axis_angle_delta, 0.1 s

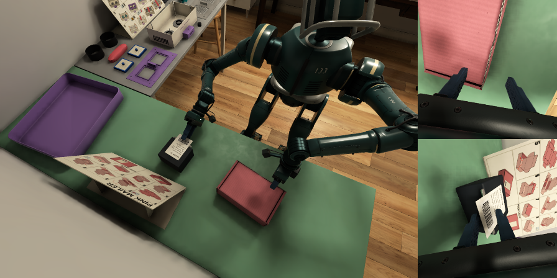R 533 -323 863, 88 0 -47, 47 -1 88, 31. L 508 113 896, 19 1 -98, -98 8 -19, 72. Base. Camera 849 40 1720, -38 -28 -88, -53 85 -4

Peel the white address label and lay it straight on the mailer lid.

right position: 0.2 0.1 -0.1; rotation: 0.10 0.96 0.25 0.1; gripper: 0.0
left position: 0.0 0.0 0.0
base: 0.0 0.0 0.0
